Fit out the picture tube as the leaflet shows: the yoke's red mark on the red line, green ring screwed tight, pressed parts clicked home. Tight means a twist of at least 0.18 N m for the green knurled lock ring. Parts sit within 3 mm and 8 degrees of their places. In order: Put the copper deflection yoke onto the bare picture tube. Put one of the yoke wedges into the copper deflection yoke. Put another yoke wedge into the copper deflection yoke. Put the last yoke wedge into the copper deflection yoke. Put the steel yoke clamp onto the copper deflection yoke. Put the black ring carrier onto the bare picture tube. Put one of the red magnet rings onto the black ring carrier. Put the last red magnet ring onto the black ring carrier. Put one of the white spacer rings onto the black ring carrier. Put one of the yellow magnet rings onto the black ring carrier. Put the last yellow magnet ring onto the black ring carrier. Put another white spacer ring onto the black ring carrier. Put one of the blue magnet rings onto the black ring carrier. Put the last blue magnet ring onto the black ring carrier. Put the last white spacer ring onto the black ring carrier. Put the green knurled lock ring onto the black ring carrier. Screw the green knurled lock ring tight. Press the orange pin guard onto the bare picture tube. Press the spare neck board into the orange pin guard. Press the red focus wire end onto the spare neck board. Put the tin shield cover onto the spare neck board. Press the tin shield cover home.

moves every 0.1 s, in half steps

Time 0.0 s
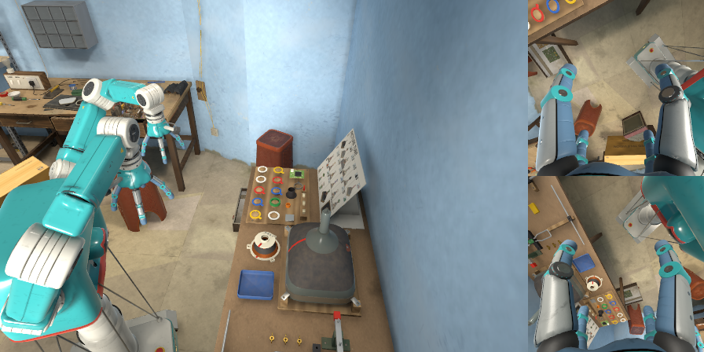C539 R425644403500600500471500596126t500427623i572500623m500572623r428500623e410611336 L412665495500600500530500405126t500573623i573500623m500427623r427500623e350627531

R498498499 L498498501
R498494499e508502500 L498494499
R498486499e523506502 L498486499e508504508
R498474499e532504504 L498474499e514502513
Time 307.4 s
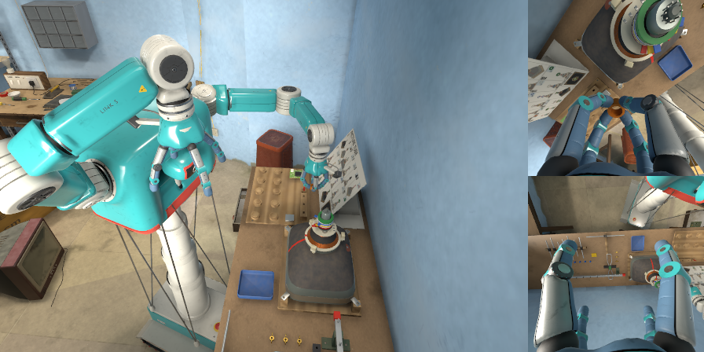C539 R469594372500600500581500559126t500427623i572500623m500572623r428500623e410574346 L549681460498600500499500400016t500515622i514500622m500485622r485500622e528634529

L523454407499446498500
L521482414499458498500
L518496427499474498500
L516502442499488498500
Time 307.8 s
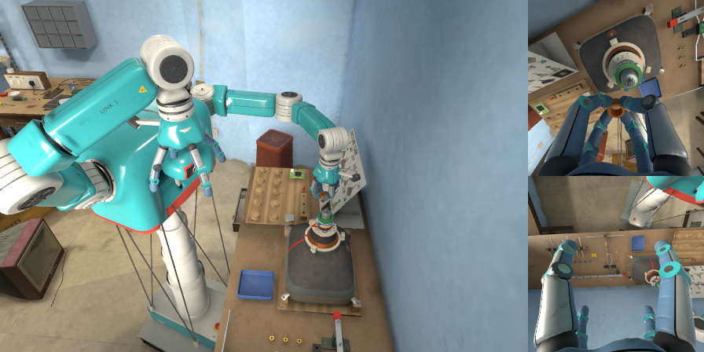C539 R469594371500600500581500559126t500427623i572500623m500572623r428500623e410574346 L554675441499600500531500405016t500515622i514500622m500485622r485500622e526630507

L510512460i479501488
L505520478
L502514491
hold
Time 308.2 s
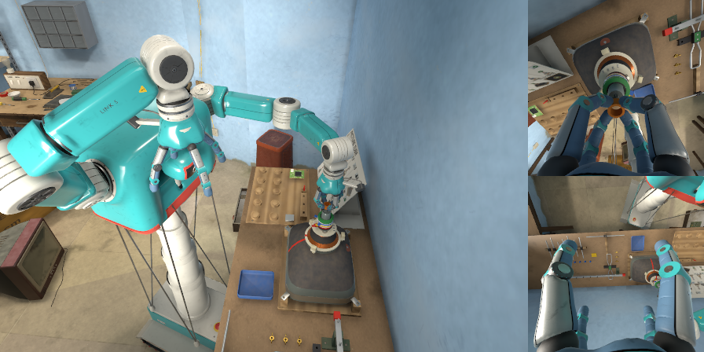C539 R469594372500600500581500559126t500427623i572500623m500572623r428500623e410574346 L555679434499600500532500405016t500515622i514500622m500485622r485500622e524631500

hold
hold
L500498500
L502502499
L502506499
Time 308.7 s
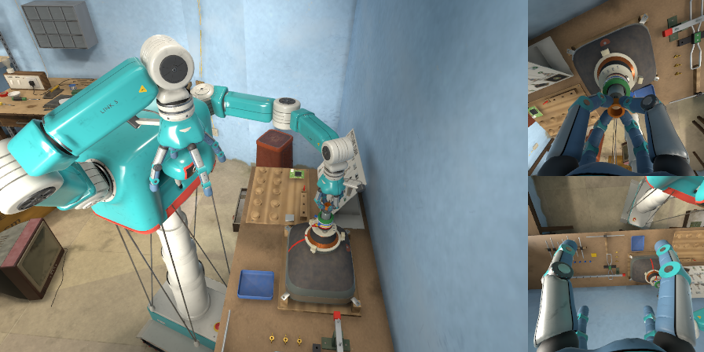C539 R469594372500600500581500559126t500427623i572500623m500572623r428500623e410574346 L556679434499600500532500405016t500515622i514500622m500485622r485500622e524631499

L500508500
L498508501i479501488m500522486r522501486
L498508501
L498508501
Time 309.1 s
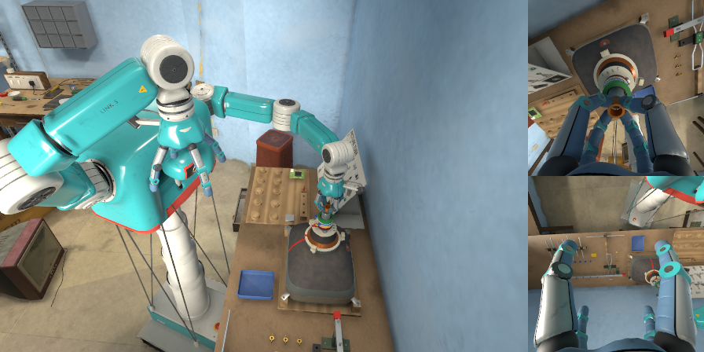C539 R469594372500600500581500559126t500427623i572500623m500572623r428500623e410574346 L556682434499600500532500405016t500515622i515500622m500485622r485500622e524632499

L499508502
L498508501
L500502500
hold
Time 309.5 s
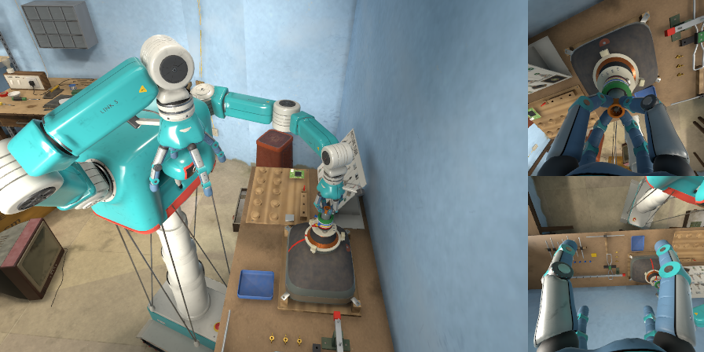C539 R469594372500600500581500559126t500427623i572500623m500572623r428500623e410574346 L556683434499600500532500405016t500515622i515500622m500485622r485500622e524633499

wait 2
Lt500477485i468501476m500533475r533501475
L498498501t500469474i458501458m500542457r542501457
L498500501t500468472i458501456m500542455r542501455
L498504501t500469473
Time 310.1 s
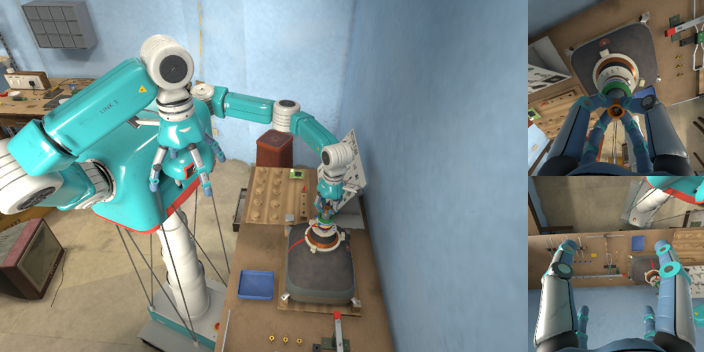C539 R469594372500600500581500559126t500427623i572500623m500572623r428500623e410574346 L556684434499600500532500405015t500514621i514500622m500485622r485500622e524633500

L498508501i458501457r542501456
L499514502i458501457r542501456
L499518502
L498524501
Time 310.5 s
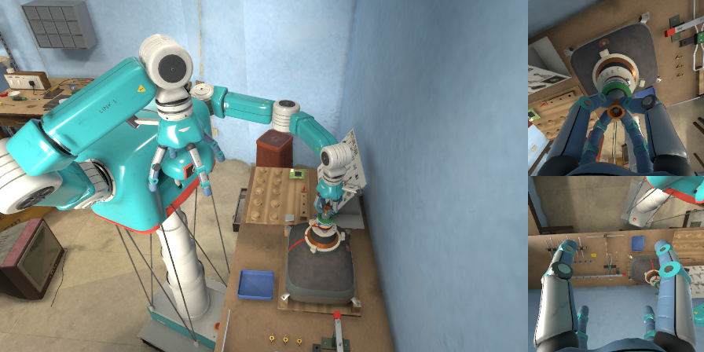C539 R468594372500600500581500559126t500427623i572500623m500572623r428500623e410574346 L556684434500600499532499405015t500514621i514500622m500485621r485500621e524634500

L500524500
Li458500455m500542456r542500457
hold
hold
L500508500
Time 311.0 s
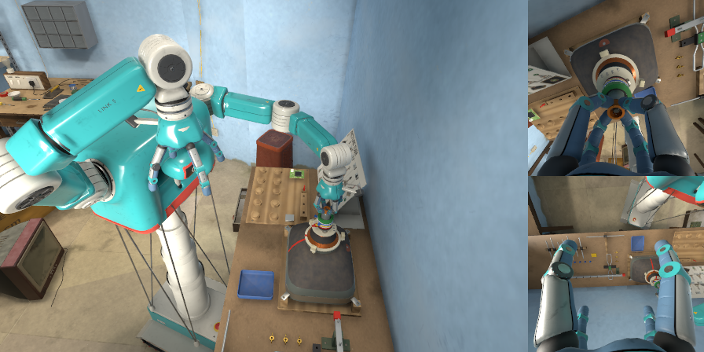C539 R468594372500600500581500559126t500427623i572500623m500572623r428500623e410574346 L556684434500600499532499405015t500514621i514500621m500485621r485500621e524634500

L500494500
L500492500
hold
hold
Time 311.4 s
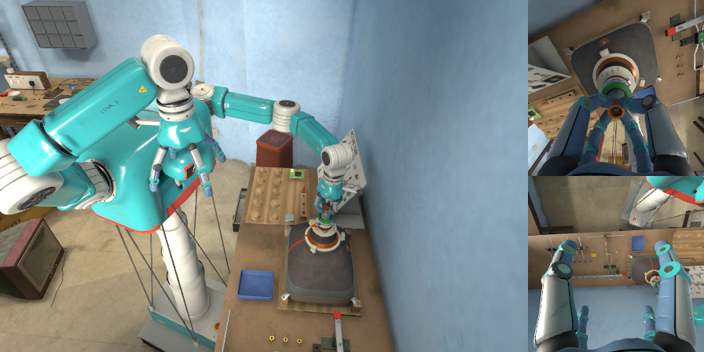C539 R469594372500600500581500559126t500427623i572500623m500572623r428500623e410574346 L556684434499600500532500405015t500514621i514500621m500485621r485500621e524633499

Lt500482489i473500482m500527482r527500482
Lt500499500i499500500m500501500r501500500
L499482504500496500500t500501500i501500500m500499500r499500500
L499462511500488500500t500502500i502500500m500498500r498500500
L496456540500474500500t500502499i503500499m500497499r498500499
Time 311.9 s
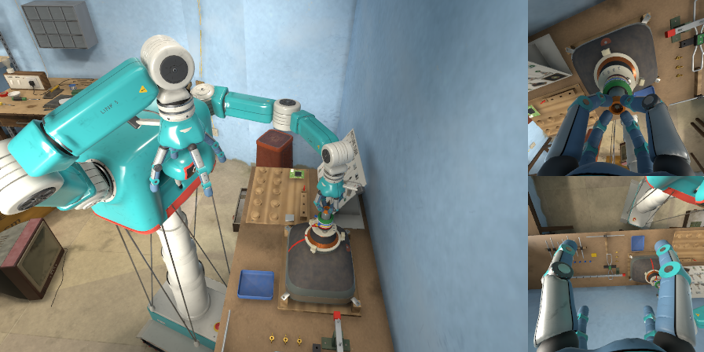C539 R469594371500600500581500559126t500427623i572500623m500572623r428500623e410574346 L556680435499600500536500407019t500516622i515500622m500484622r483500623e524632500

L492478589500456500500t500508500i510500500m500491500r492500500
L490510618500444500500t500511501i512500501m500489501r489500501
L489534625500440500500t500510501i511500501m500490501
L487548617502440499500t500506501r494500501
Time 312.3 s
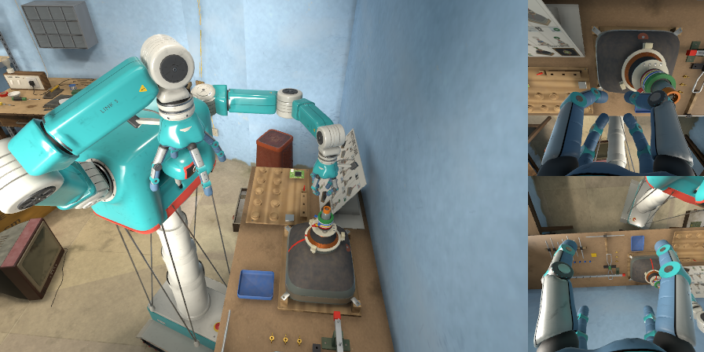C539 R469594372500600500581500559126t500427623i572500623m500572623r428500623e410574346 L555681458500600499569500427038t500526622i525500623m500475623r474500623e528633525

L487554615502440501500t500503501
L489558615501438502500m500498500r498500500
L491560616500438500500i501500500
L489560615500440500500
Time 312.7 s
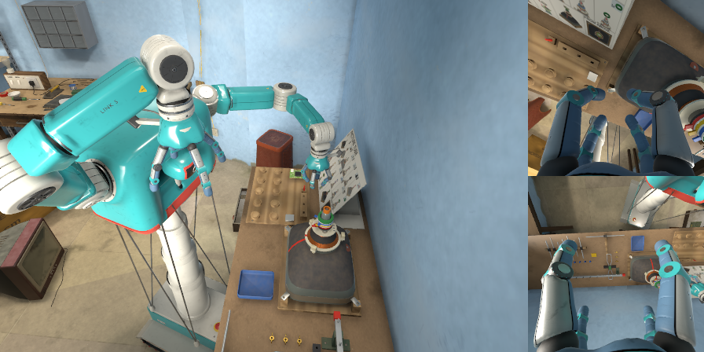C539 R469594372500600500581500559126t500427623i572500623m500572623r428500623e410574346 L553695483499600500594500466044t500529623i529500623m500471623r471500623e524639550

L488560613500440500500
L490558612502440499500
L491560614502440501500
L489560615500440500500
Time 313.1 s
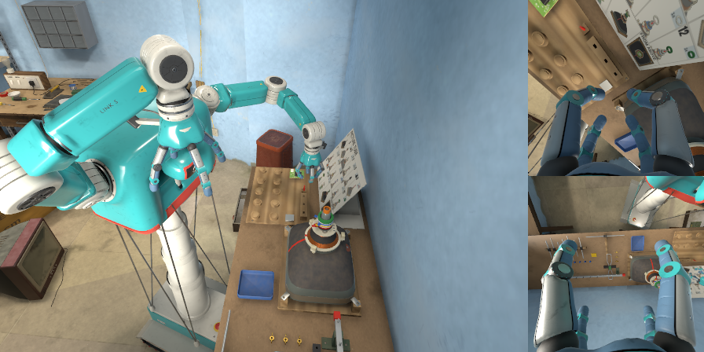C539 R469594372500600500581500559126t500427623i572500623m500572623r428500623e410574346 L551709508499600500599501512045t500529623i529500623m500471623r471500623e514640569

L489560615500440500500
L490558612500440500500
L490558612502442499500
L491560614502440499500
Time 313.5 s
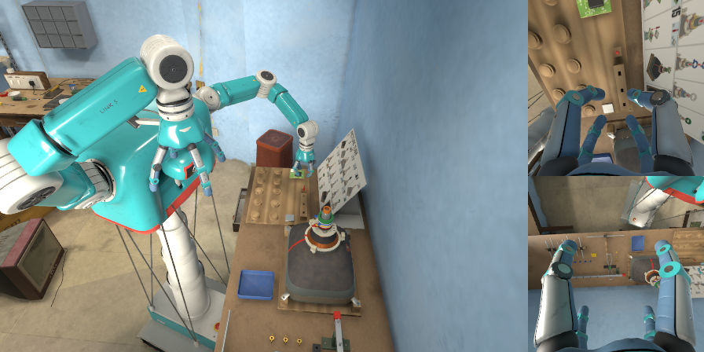C539 R469594372500600500581500559126t500427623i572500623m500572623r428500623e410574346 L549722533499600500583501555045t500529623i529500623m500471623r471500623e504639582

L491560614500440500500
L491560614500442500500
L490558612502442499500
L492560610502440499500
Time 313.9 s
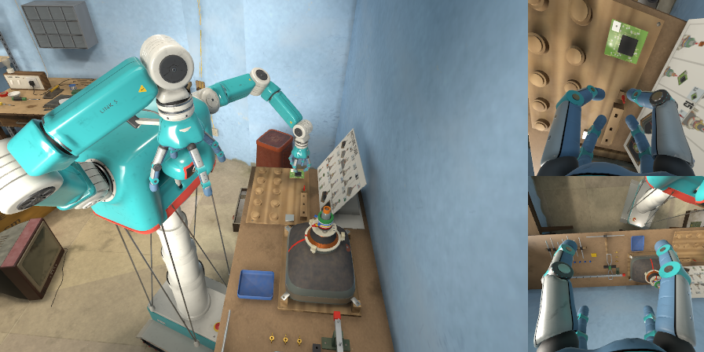C539 R469594372500600500581500559126t500427623i572500623m500572623r428500623e410574346 L547736559499600500550501586045t500529623i529500623m500471623r471500623e496640588

L494562605500440500500
L501562582500448500500
L512554544502460499500
L512540515502474499500
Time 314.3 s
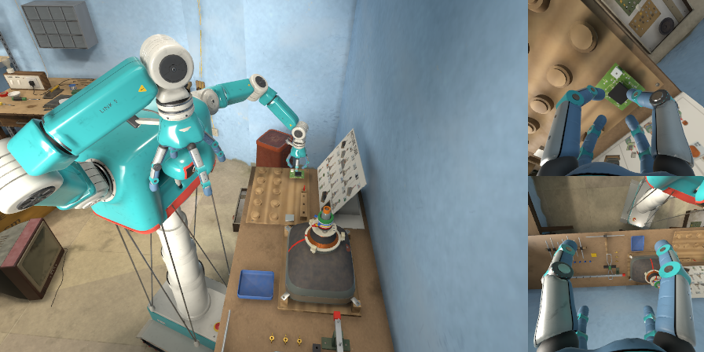C539 R469594372500600500581500559126t500427623i572500623m500572623r428500623e410574346 L547750576499600500513501599045t500529623i529500623m500471623r471500623e495648588

L507516502
hold
L498496499500500500500
hold
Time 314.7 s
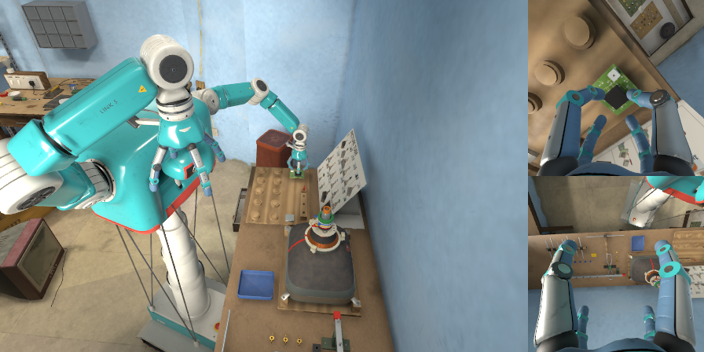C539 R469594372500600500581500559126t500427623i572500623m500572623r428500623e410574346 L548752577499600500508500600045t500529623i529500623m500471623r471500623e495651587

L502506499
L503524497500502500500
L501532498
L500528500
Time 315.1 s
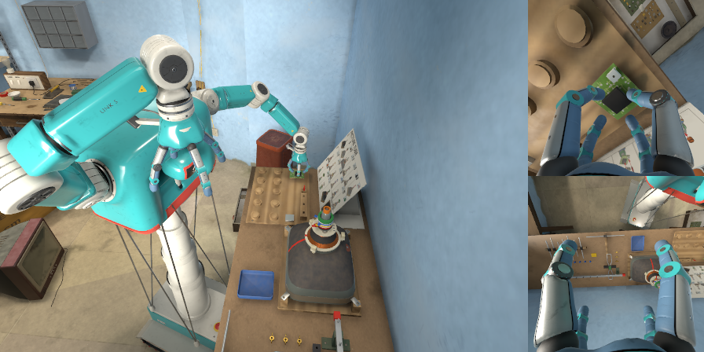C539 R469594372500600500581500559126t500427623i572500623m500572623r428500623e410574346 L549757576499600500509500600045t500529623i529500623m500471623r471500623e496655585

L500520500
hold
hold
Lt500496500i496500500m500503500r504500500
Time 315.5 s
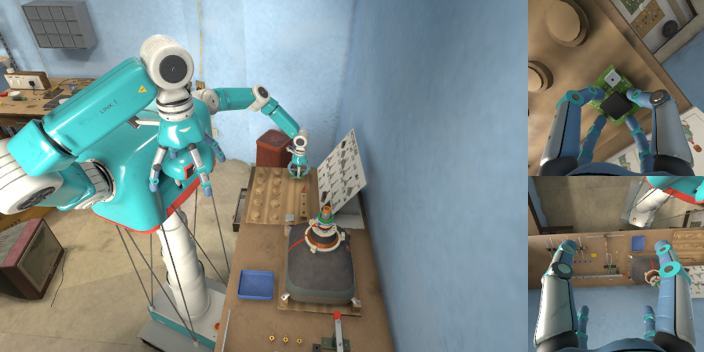C539 R469594372500600500581500559126t500427623i572500623m500572623r428500623e410574346 L549760576499600500509500600045t500529623i529500623m500471623r471500623e497657584

Lt500495500m500509500
Lt500495500i495500500m500504500r504500500
Lt500495500i495500500m500504500r505500500
Lt500495500i495500500m500504500
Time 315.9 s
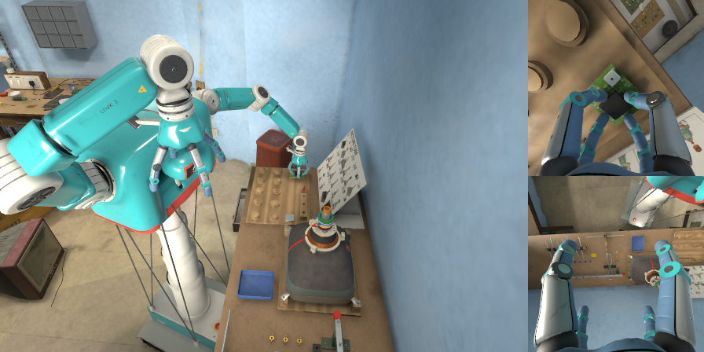C539 R469594372500600500581500559126t500427623i572500623m500572623r428500623e410574346 L549760576499600500509500600034t500524623i525500623m500476623r475500623e496657584

Li495500500r504500500
Lt500497499i496500499m500503499r503500499
Lt500492496i489500495m500510495r509500496
Lt500487493i482500491m500517491r516500492
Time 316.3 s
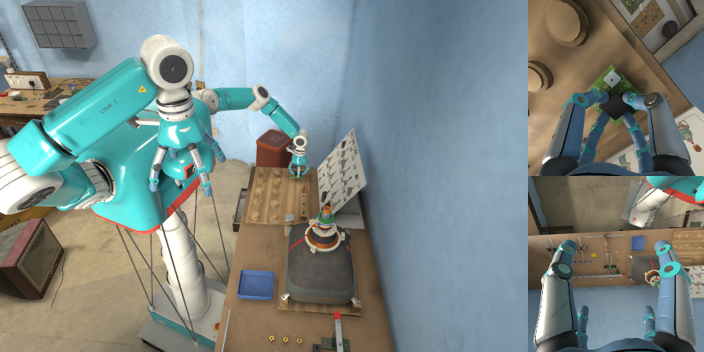C539 R469594372500600500581500559126t500427623i572500623m500572623r428500623e410574346 L549760576499600500509500600030t500522623i523500623m500478623r478500623e496657584

Lt500488494i484500492m500516492r515500493
Lt500491496i488500495m500512495r511500496
hold
hold
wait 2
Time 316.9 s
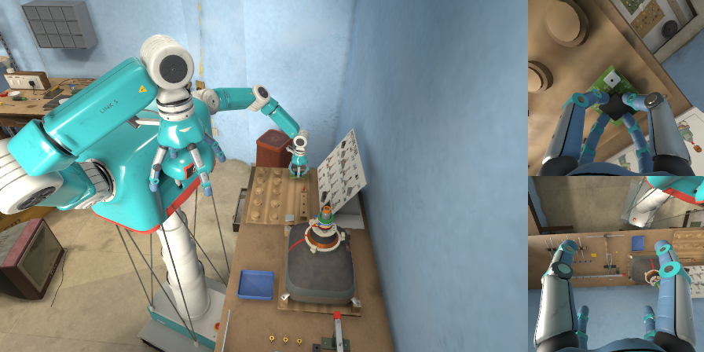C539 R469594372500600500581500559126t500427623i572500623m500572623r428500623e410574346 L549760576499600500509500600029t500521623i522500623m500478622r479500622e496657584

L500498500
hold
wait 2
L500476500
L499448498
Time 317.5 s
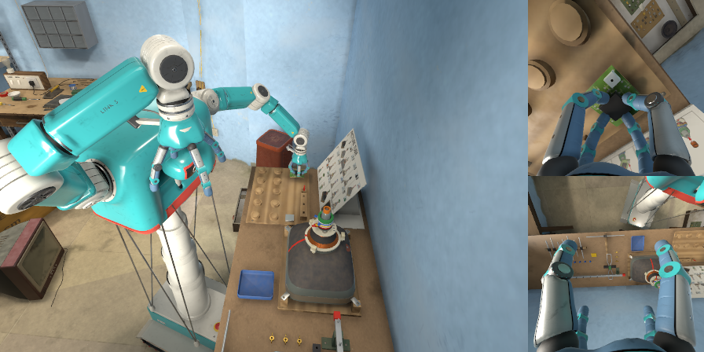C539 R469594372500600500581500559126t500427623i572500623m500572623r428500623e410574346 L549757576499600500509500600029t500521623i522500623m500478622r479500622e496656585

L501420489
L501406471
L502410437
L505422408
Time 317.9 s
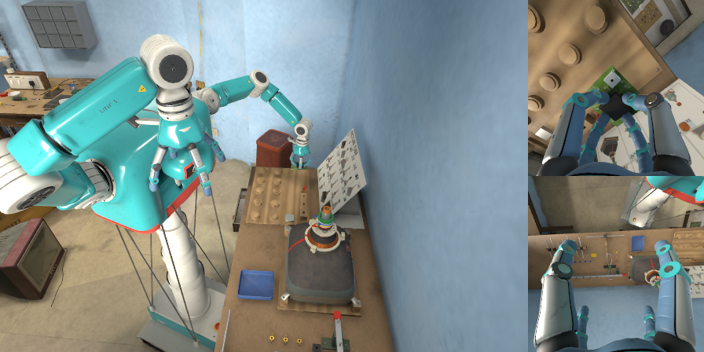C539 R469594372500600500581500559126t500427623i572500623m500572623r428500623e410574346 L550738566499600500509500600029t500521623i522500623m500478622r479500622e496642589

L506430395
L507432393e526480481
L505432393
L505430391
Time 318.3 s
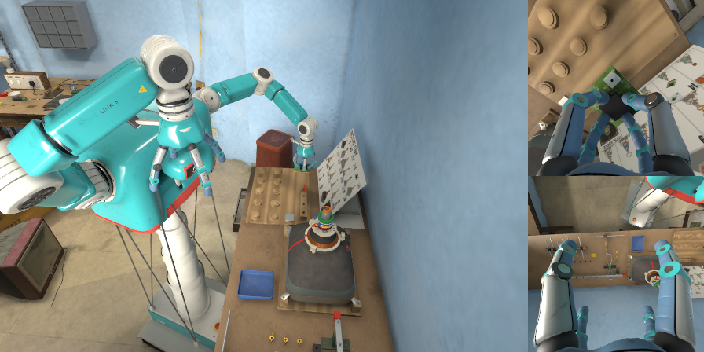C539 R469594372500600500581500559126t500427623i572500623m500572623r428500623e410574346 L551723542499600500509500600029t500521623i522500623m500478622r479500622e501638585

L507432393
L507432393
L505432391500498500500
L505432393
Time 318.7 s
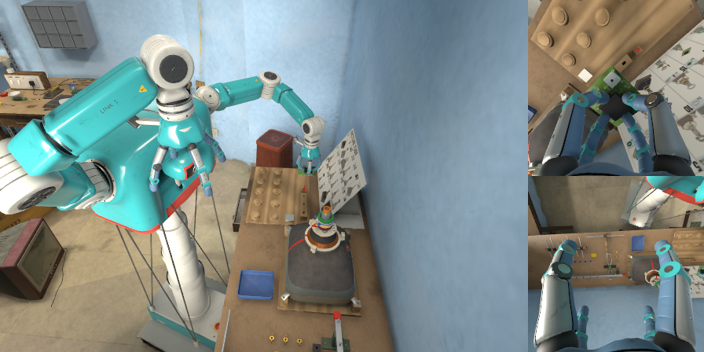C539 R469594372500600500581500559126t500427623i572500623m500572623r428500623e410574346 L552709518499600500508500600029t500521623i522500623m500478622r479500622e509638576

L507432393
L507432393
L505432393
L505430391
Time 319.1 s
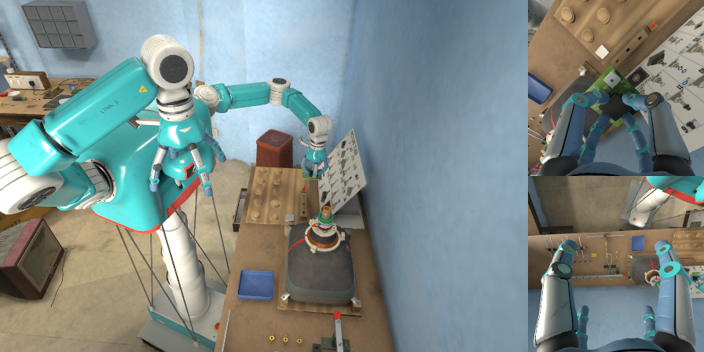C539 R469594372500600500581500559126t500427623i572500623m500572623r428500623e410574346 L554694494499600500508500600029t500521623i522500623m500478622r479500622e519639561

L505430393
L505430393
L505432393
L505434391
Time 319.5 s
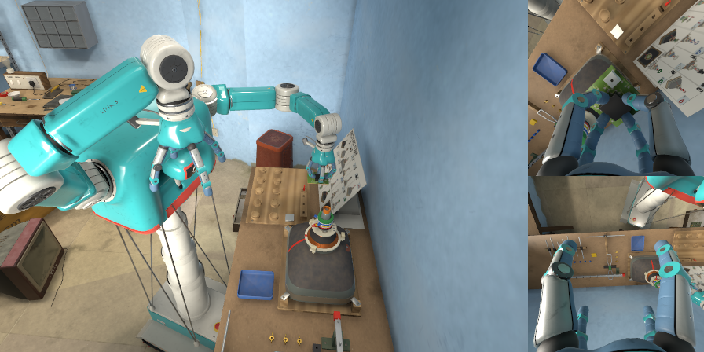C539 R469594372500600500581500559126t500427623i572500623m500572623r428500623e410574346 L555679470498600500508500600029t500521623i522500623m500478622r479500622e527635539

L506444389
L505456387
L505474393
L504490404
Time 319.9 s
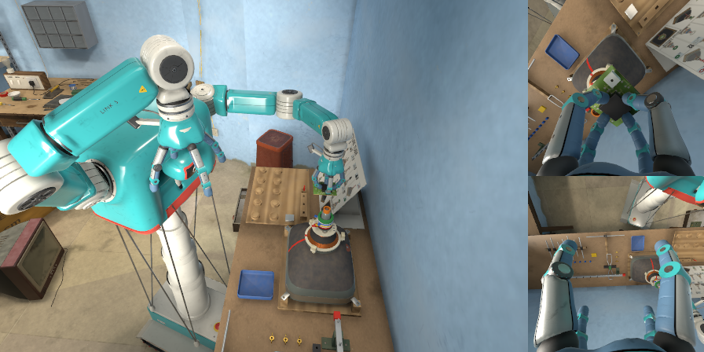C539 R469594371500600500581500559126t500427623i572500623m500572623r428500623e410574346 L557672446498600500508500600029t500521623i522500623m500478622r479500622e527630514

L503500423498498499500
L503504439
L502510460r510500496
L500518477
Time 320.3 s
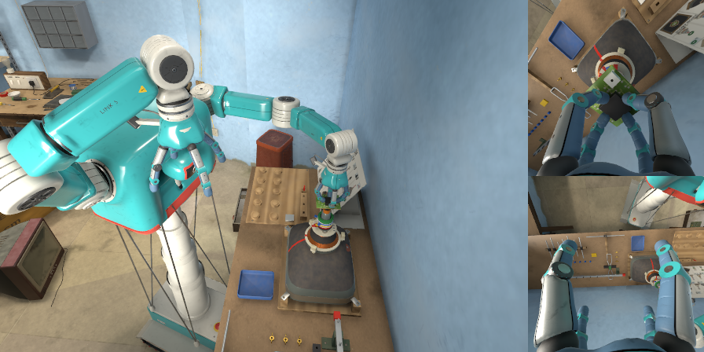C539 R469594371500600500581500559126t500427623i572500623m500572623r428500623e410574346 L557674434499600500507500600029t500521623i522500623m500478622r479500622e523629498

L499514490
hold
hold
hold
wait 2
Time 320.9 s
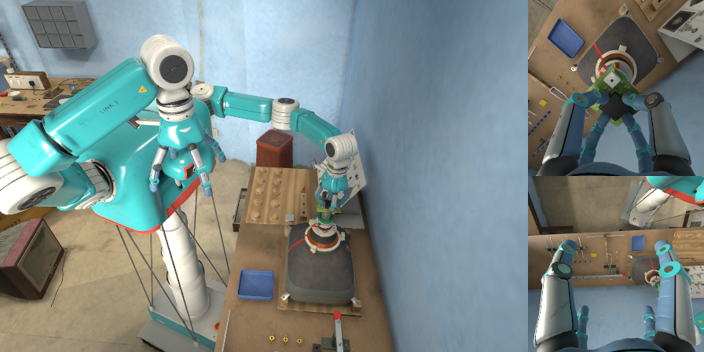C539 R469594372500600500581500559126t500427623i572500623m500572623r428500623e410574346 L557675433499600499507501600029t500521623i522500623m500478622r479500622e523630497

hold
L497496503
hold
hold
hold
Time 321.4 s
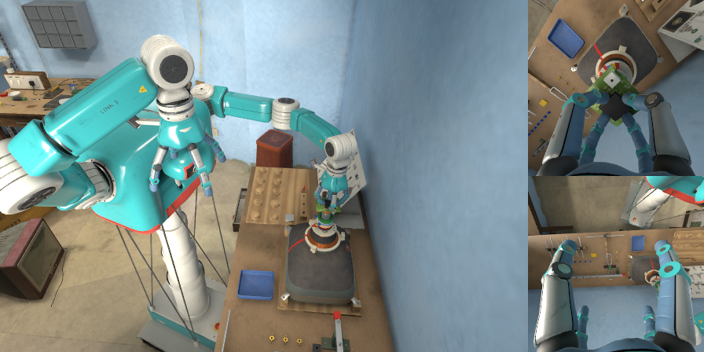C539 R469594372500600500581500559126t500427623i572500623m500572623r428500623e410574346 L557675433499600499507501600029t500521623i522500623m500478622r479500622e523630497

L498500501502500499500
L498504501502500501500
L498506501
L499506502
